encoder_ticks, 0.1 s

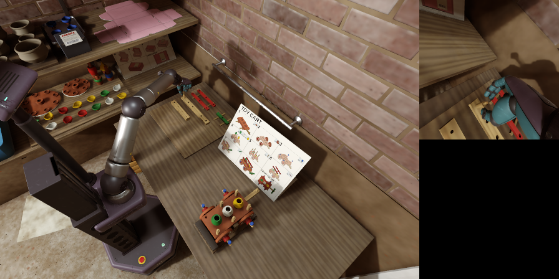R joints -30 48 5 55 -12 40 13, 666 385 885, 0 0 -100, 90 43 0, 27, tips 15 26 124, 23 67 125, 6 68 125, -10 40 66, -22 39 59. Torso joints 524. Base. Camera 169 -610 1865, 34 48 -81, 81 -58 -1
1708,2596,2106,2674,1911,2508,2198,27,15,26,124,23,67,125,6,68,125,-10,40,66,-22,39,59,524,0,0,2048

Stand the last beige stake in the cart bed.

1706,2605,2102,2695,1908,2477,2205,27,15,26,124,23,67,125,6,69,125,-10,40,66,-22,40,59,524,0,0,2048
